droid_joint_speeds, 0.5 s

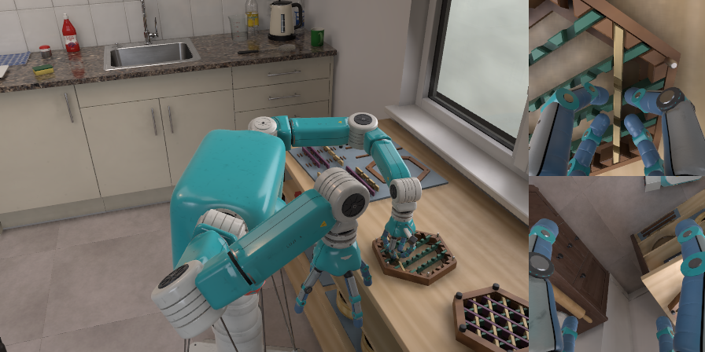R joints 167 108 -126 110 120 -115 -1, 303 -445 344, 0 0 -100, 83 56 0, 126, tips 0 -73 123, 72 0 123, 0 72 123, -72 0 123. L joints 92 34 -83 87 -87 78 -48, 487 67 38, 0 -2 -100, -50 -87 2, 25, tips 0 19 123, 20 0 123, 0 -19 123, -20 0 123. Torso joints 317. Base. Camera 293 -1094 974, -14 85 -51, 99 15 -3

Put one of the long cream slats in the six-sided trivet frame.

[0.00, 0.00, 0.00, 0.00, 0.00, 0.00, 0.00, 0.00, 0.000, 0.000, 0.000, 0.000, 0.000, 0.000, 0.000, 0.000, 0.000, 0.000, 0.000, 0.000, 0.06, 0.07, 0.05, 0.07, 0.06, 0.06, 0.01, 0.79, 0.000, 0.000, 0.000, 0.000, 0.000, 0.000, 0.000, 0.000, 0.000, 0.000, 0.000, 0.000, 0.000, 0.000, 0.000, 0.000]
